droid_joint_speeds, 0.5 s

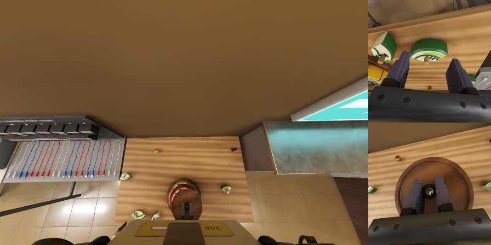R joints -25 20 -88 126 -77 -93 -106, 59 -13 1231, 79 -1 -61, -1 -100 0, 22. L joints -58 39 -32 91 -64 -18 85, -112 325 962, 29 -12 -95, 38 92 0, 64. Torso joints 755. Base. Head 0 69. Camera 216 0 1878, 36 0 -93, 0 -100 0

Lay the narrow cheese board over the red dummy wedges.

[-0.05, -0.04, -0.05, -0.09, -0.07, -0.01, 0.04, 1.00, 0.00, 0.00, 0.00, 0.00, 0.00, 0.00, 0.00, 0.32, 0.000, 0.000, 0.000, 0.000, 0.00, 0.00]
